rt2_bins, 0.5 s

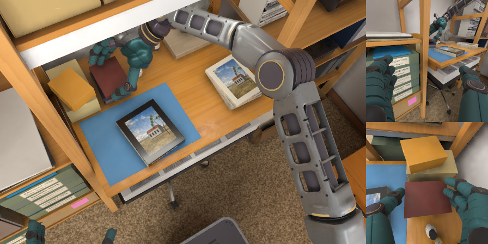R 935 14 103, 16 65 -74, 99 -8 14, 122, tips 0 -85 232, 37 66 234, 0 66 234, -37 88 234. L 487 354 54, 82 -57 -7, -57 -82 3, 202, tips 0 120 232, 37 -117 234, 0 -117 234, -37 -117 234. Camera 243 171 1173, 33 -26 -91, -51 -86 6

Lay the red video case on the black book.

0 48 116 127 128 127 137 111 128 125 129 128 130 129 128 130 129 128 128 128 128 128 128 128 128 128 0 128 128 128 128 128 128 128 128 128 128 128 128
